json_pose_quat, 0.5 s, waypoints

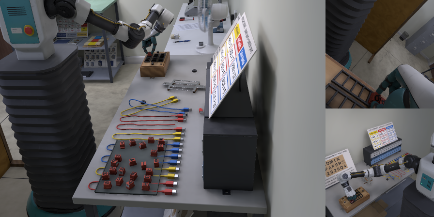R 404 -455 930, 1 3 -100, -3 100 3, 7, tips 16 32 124, 15 62 125, 6 45 62, -10 43 56, -22 42 51. Base. Camera -1425 -834 1570, 86 15 -48, 14 -99 -7
{"arm": {"position": [0.404, -0.455, 0.930], "rotation": [0.003, -0.014, 1.000, 0.016], "gripper": 0.007, "thumb": [0.016, 0.032, 0.124], "index": [0.015, 0.062, 0.125], "middle": [0.006, 0.045, 0.062], "ring": [-0.010, 0.043, 0.056], "little": [-0.022, 0.042, 0.051]}, "base": [0.000, 0.000, 0.000]}

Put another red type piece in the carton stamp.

{"arm": {"position": [0.403, -0.455, 0.926], "rotation": [0.000, -0.013, 1.000, 0.016], "gripper": 0.000, "thumb": [0.016, 0.035, 0.123], "index": [0.016, 0.058, 0.124], "little": [-0.022, 0.042, 0.050]}}
